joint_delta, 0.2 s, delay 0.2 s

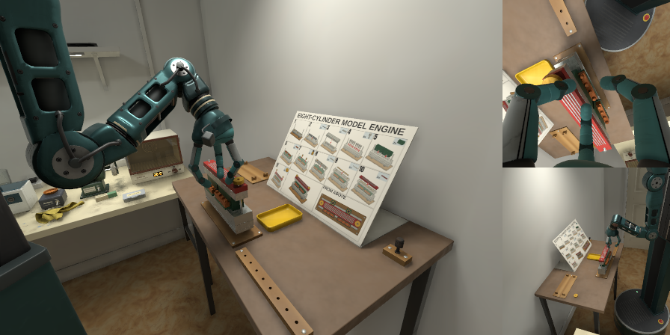R joints 18 -12 134 -40 -106 -122, 271 -133 173, 0 0 -100, 5 100 0, 42, tips 0 -25 150, 27 16 152, -27 16 153. Torso joints 820. Base. Camera -160 -418 395, 85 39 -37, 39 -92 -7

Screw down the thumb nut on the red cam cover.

R495534469500495501504t500494502i500500500m500500500 B500500500
